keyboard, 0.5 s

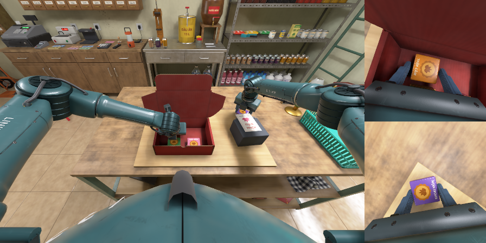R 346 482 531, 17 97 18, 73 0 -68, 58. L -39 480 389, 1 86 51, 100 -1 0, 72. Base. Head 0 46. Camera 515, 0 72 69, 100 0 0

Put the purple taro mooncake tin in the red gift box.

R> a2 r21 s3 x11 L> r20
